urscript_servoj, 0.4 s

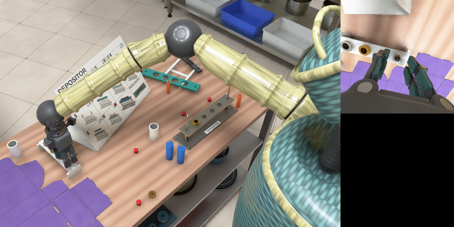R joints 106 -5 53 70 -59 -62 -25, 801 225 89, 1 -1 -100, -100 4 -1, 48. Torso joints 660. Base. Camera 20 527 1106, 46 -52 -72, -73 -68 2
servoj([1.8473, -0.0948, 0.9325, 1.2245, -1.0381, -1.0896, -0.4393])
rq_move(147)
set_torso([0.660])
set_base([0.000, 0.000, 0.0000])

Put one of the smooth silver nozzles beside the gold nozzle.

servoj([1.8211, -0.1066, 0.9092, 1.2141, -1.0446, -1.0611, -0.4384])
set_base([0.000, 0.000, -0.0002])
